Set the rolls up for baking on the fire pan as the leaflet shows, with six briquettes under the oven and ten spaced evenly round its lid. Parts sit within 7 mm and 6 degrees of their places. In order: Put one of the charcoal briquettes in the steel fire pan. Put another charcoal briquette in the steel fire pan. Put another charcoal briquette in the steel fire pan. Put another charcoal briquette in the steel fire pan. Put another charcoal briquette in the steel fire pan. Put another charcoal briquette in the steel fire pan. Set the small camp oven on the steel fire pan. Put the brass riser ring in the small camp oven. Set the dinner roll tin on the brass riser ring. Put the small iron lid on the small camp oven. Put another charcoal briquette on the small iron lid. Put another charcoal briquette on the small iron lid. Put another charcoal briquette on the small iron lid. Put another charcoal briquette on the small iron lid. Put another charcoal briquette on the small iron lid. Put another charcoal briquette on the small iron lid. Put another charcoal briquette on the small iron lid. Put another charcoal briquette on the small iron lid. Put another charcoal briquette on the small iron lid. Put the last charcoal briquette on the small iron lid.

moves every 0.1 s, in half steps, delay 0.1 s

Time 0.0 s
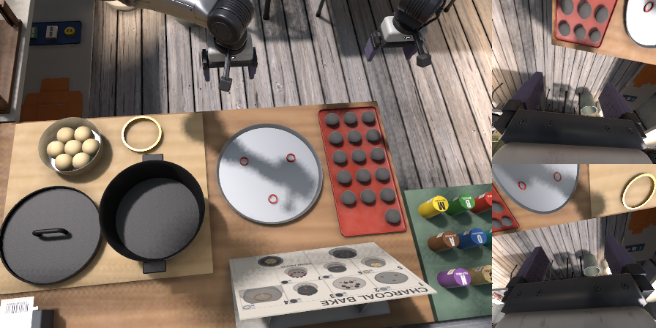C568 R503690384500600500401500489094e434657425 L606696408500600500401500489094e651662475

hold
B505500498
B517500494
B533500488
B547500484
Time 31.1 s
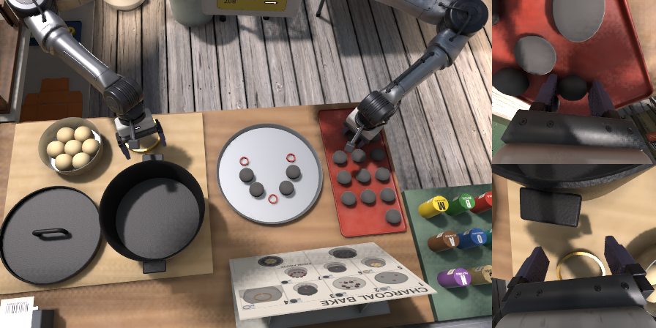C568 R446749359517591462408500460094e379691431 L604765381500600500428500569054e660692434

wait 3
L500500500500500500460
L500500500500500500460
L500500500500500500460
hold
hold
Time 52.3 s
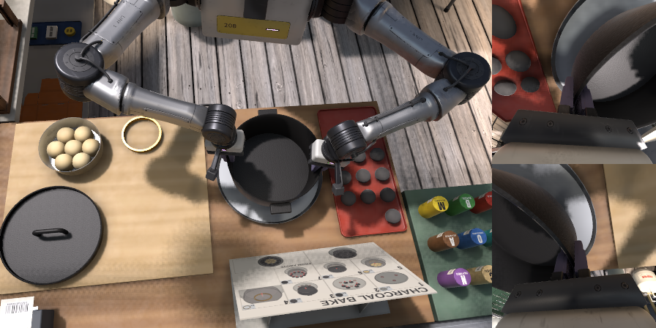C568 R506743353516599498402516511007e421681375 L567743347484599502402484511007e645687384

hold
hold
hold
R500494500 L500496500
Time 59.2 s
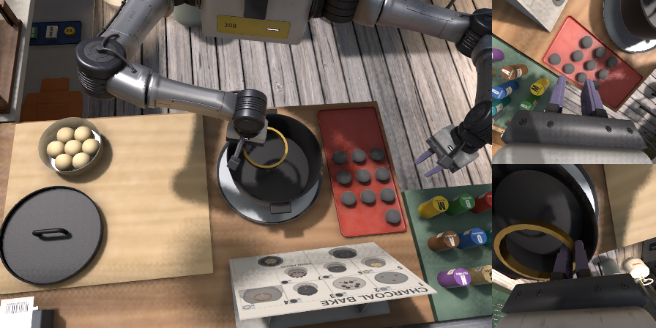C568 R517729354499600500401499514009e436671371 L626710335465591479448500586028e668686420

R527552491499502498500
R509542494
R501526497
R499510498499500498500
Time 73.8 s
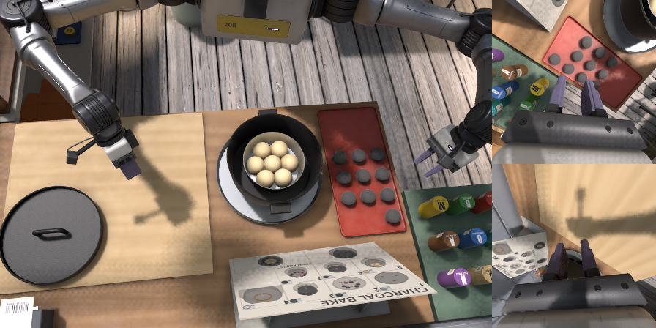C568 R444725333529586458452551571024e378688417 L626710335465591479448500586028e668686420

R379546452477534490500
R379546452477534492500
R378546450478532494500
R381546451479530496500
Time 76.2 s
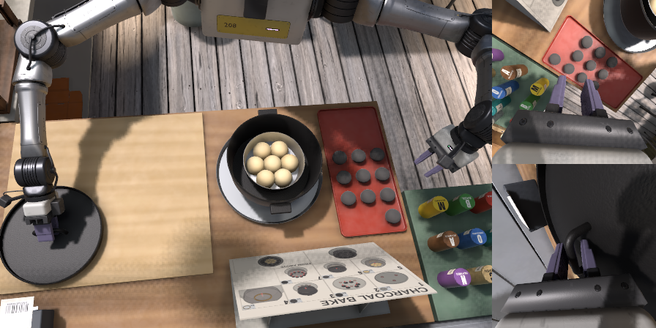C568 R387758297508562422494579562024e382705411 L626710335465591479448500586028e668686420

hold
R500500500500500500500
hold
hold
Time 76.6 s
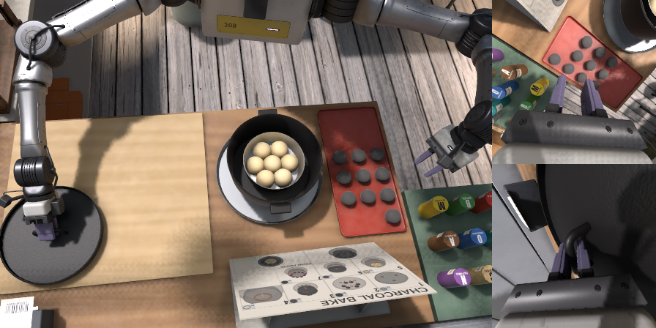C568 R387757297508562422494579561012e382705411 L626710335465591479448500586028e668686420

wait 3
R500490500
R500476500
R510448503
R521418504
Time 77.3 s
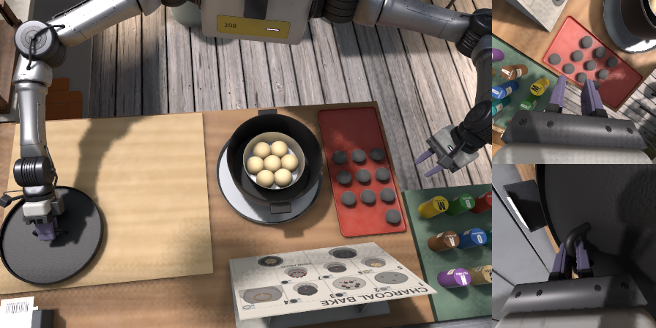C568 R387758297508563422495578562012e382705411 L626710335465591479448500586028e668686420

R543394506
R562384516
R588398525
R600418529
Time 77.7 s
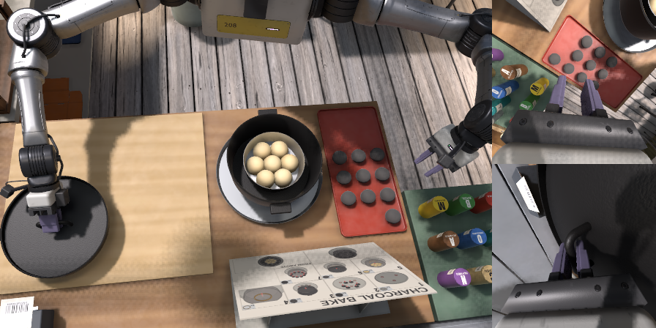C568 R396743301507563423494578563012e379698415 L626710335465591479448500586028e668686420

R606436528
R606438528e502486495
R608444528e504486490
R609448529e510484481
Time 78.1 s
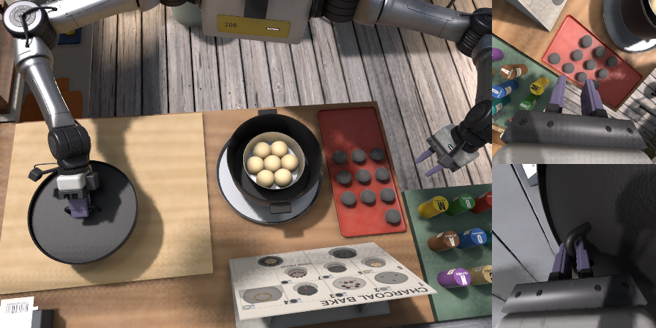C568 R417733308507563423494578563012e378696417 L626710335465591479448500586028e668686420

R610452531
R610450531
R610452531
R610452531
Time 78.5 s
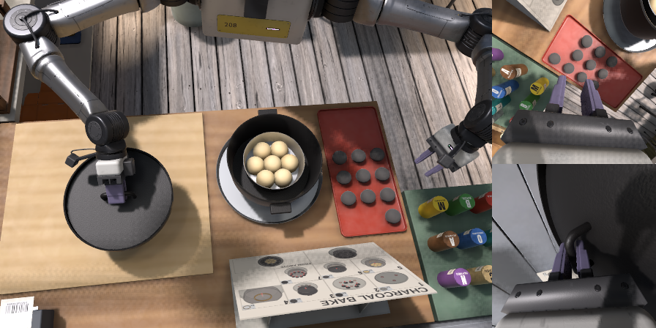C568 R440727315507563423495578563012e381694411 L626710335465591479448500586028e668686420

R612452531e537486446
R612452531e541484442
R610452531e549476439
R610452531e556474436
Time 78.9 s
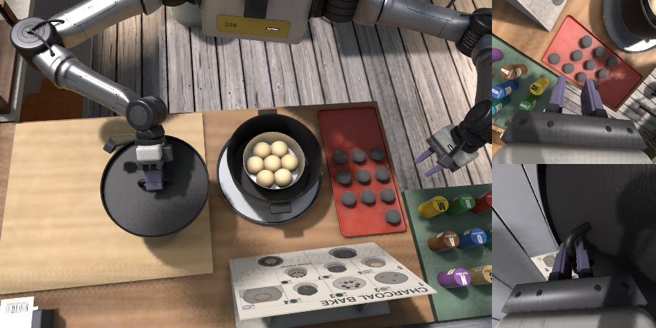C568 R463722323507563423495578563012e389693400 L626710335465591479448500586028e668686420

R610452531e566478434 Le500498500
R612454532e576478433
R612452532e582474435
R610454533497496497500e586474440
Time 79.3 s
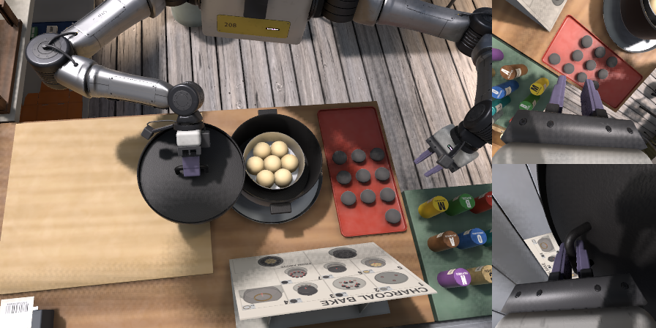C568 R485716330507563422495578563012e403689386 L626710335465591479448500586028e668686420

R609458534e594472445
R609464534e600474449
R611470535e606478453
R611476535e611480460
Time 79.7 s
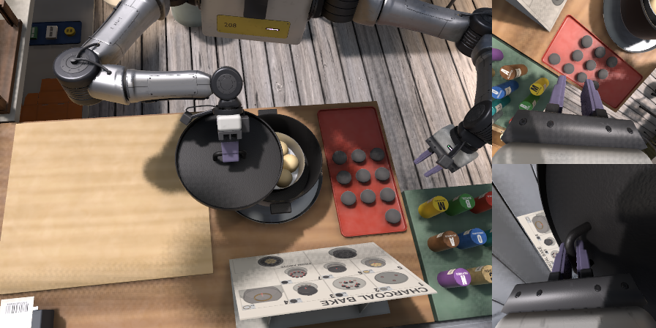C568 R508710338508562422495578562012e423685374 L626711335465591479448500586028e668686420

R606494533e606488468
R594508531e601500477
R568526524e574512485
R543534515e544520491
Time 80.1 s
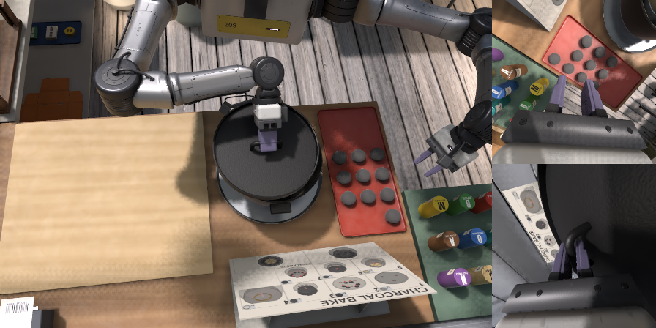C568 R531711345508562422495579562012e446684367 L626711335465591479448500586028e668686420

R517530506e520518496
R505516502e508510499
R500502500e500502500
Re500500500
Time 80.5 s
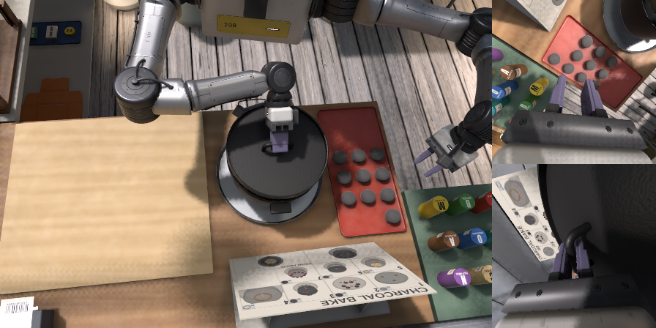C568 R537718347509562422495579562012e453688365 L626711335465591479448500586028e668686420

Re496496500
hold
R498492501
R498496501498500501500
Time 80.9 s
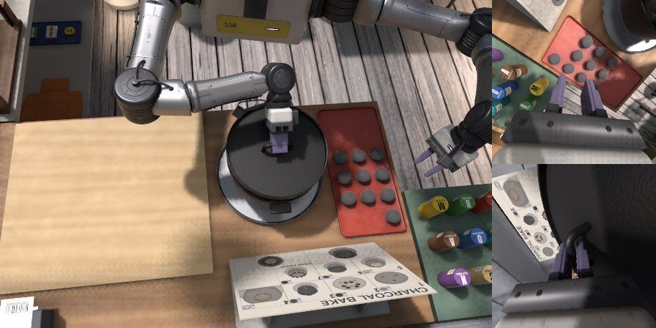C568 R537719347509562422494579562012e453689365 L626710335465591479448500586028e668686420

R497504499496500501500
R499512498494500500500
R500516500
R501512502
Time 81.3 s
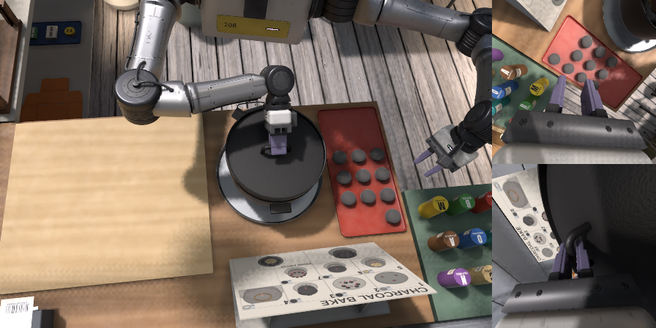C568 R536722346509560421494580560012e452690365 L625710335465591479448500586028e668686420

R500504500
R500502500
R498504501
R499506503
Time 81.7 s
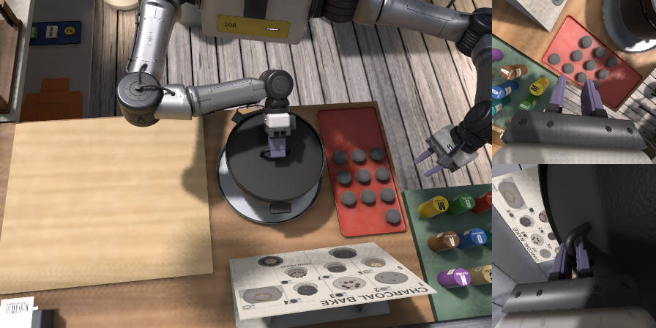C568 R536726346509560420494580559012e453693365 L626710335465591479448500586028e668686420

R501506502
R501508502
R501512502
hold
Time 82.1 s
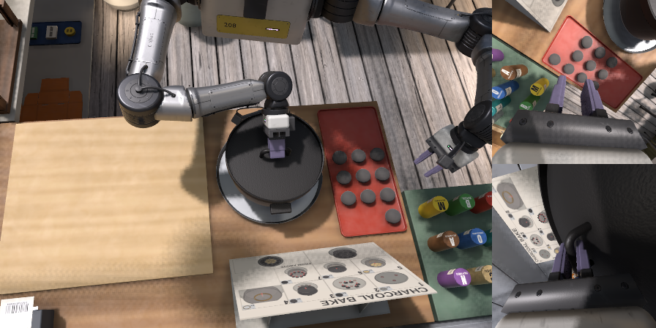C568 R536727347509559420495581559012e453694365 L625710335465591479448500586028e668686420

hold
R500490504500500500500
hold
hold
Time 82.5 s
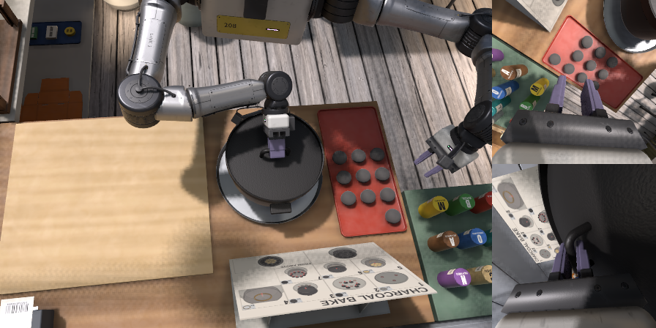C568 R536727347509559420495581558012e453694365 L626711335465591479448500586028e668686420

hold
hold
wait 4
R499500498500500500511 L499500498500500500526
R499510498e504498500
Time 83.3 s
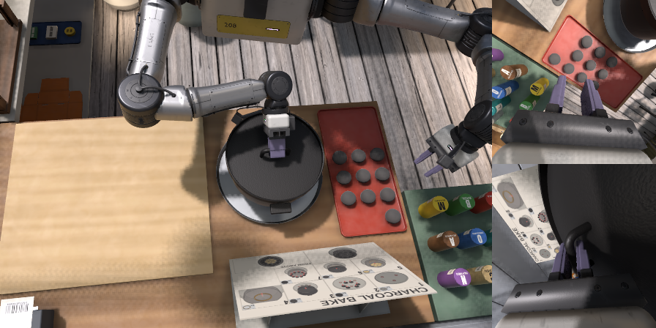C568 R536727347509559420495581558012e453694365 L626710335465591479448500586028e668686420

R499520496501502502500e504492500
R499522496503502503500
hold
hold
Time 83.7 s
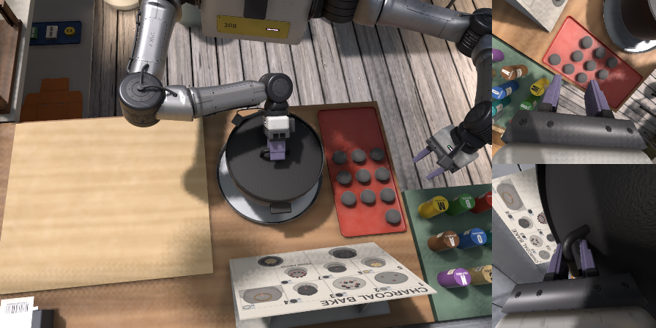C568 R536729346508559419494581558022e453692365 L625710335465591479448500586045e668686420

hold
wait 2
Re500498500
Re504488500
R501508502
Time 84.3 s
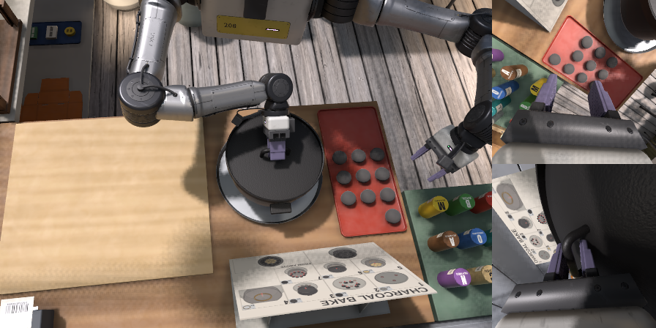C568 R536729346508559419494581558022e454692365 L625710335465591479448500586054e668686420

hold
R501506502
R501504502
R499496513 L492508507501504497500
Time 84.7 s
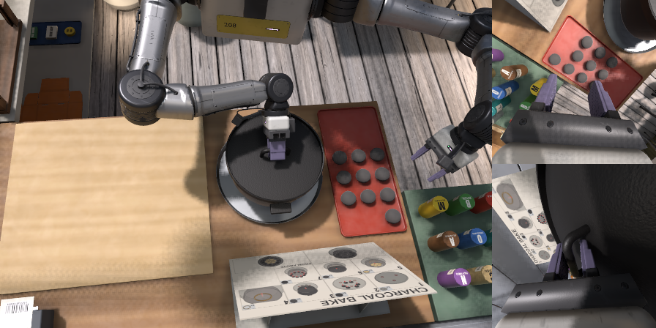C568 R536729346508559420494581559023e454690365 L625710335465591479448500586054e668686420

R494486528 L481522516504506494500
R472472537e480466504 L461548533507512486500
R443464534e452440511 L443568547510516481500
R407470510504500500500e408448522 L428582557509520479500
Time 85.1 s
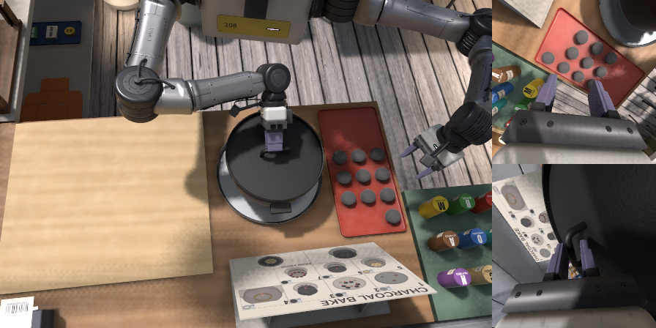C568 R533724352508559420494581559023e452687366 L620717340470594485454500589054e668686420

R381484483507500501500e370472535 L426588562511522478500
R370494466512500502500 L426590562510522477500
R370498460516500502500 L425588560508520477500
R369500458518500501500e359516572 L432580556508520477500
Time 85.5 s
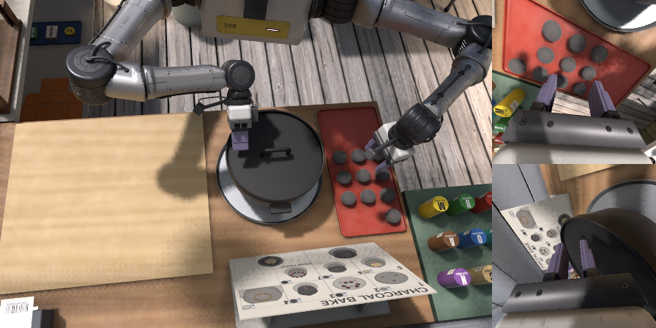C568 R508721348508564424493577564023e428679372 L604736352485599495468500595054e666689416

R370500460518500501500e372516579 L442572549506520478500
R371502459520500501500e389508584 L455560538504514483500
R373500458518500501500e410502582 L468552528503508490500
R383498461518500501500e429498574 L482538514502504495500
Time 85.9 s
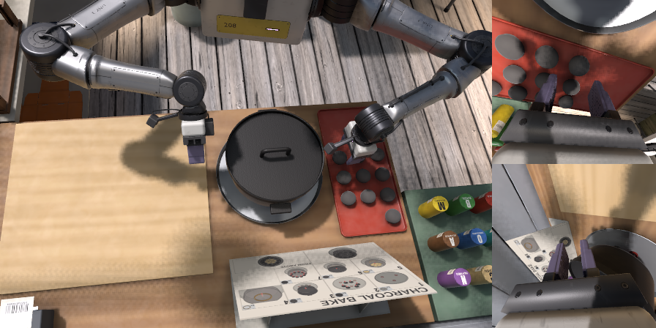C568 R481721339508574433493567574023e401682388 L593750361499600499479500598054e662691406

R397500468519500503500 L492526507
R416500473518502501500 L499512503
R433500479516502502500 L500502500
R454502486512500502500
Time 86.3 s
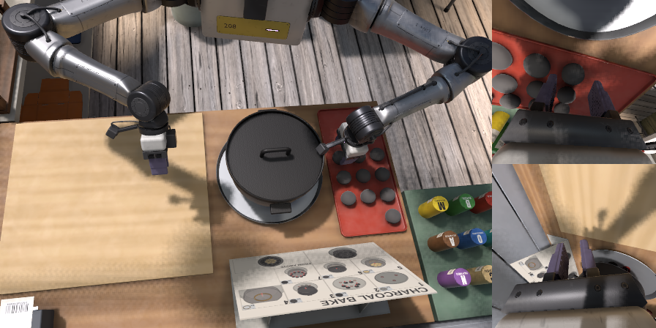C568 R461721333506582443492557582023e389682401 L591755363500600500480500598054e660694403

R471500492507500501500
R488500496
hold
hold
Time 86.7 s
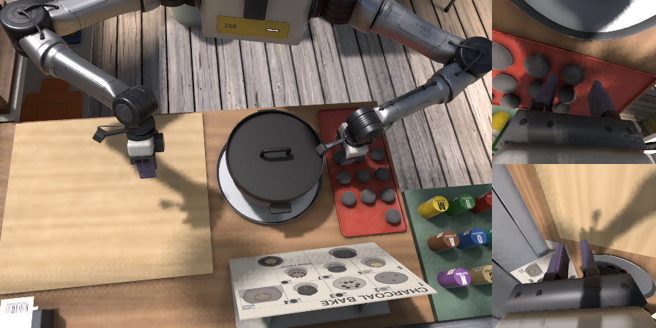C568 R455721331506585447492553584023e387682404 L591755363500600500480500598054e660694403

R500500500
R500500500500500500527 L500502500
L500518500e499498496
L500538500
L500542500
L501538502
